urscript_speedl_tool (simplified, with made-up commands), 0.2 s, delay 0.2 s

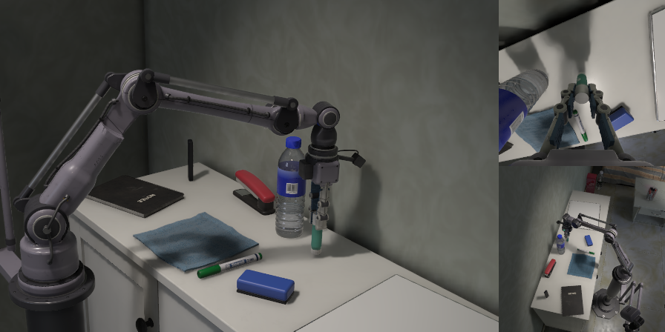R 167 671 1404, 0 100 0, 31 0 -95, 22. Camera 766, 1 37 93, 100 -2 0

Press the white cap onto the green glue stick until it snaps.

speedl(in_tool([0.000, 0.000, 0.014, 0.00, 0.00, 0.00]), a=5)
rq_move(134)
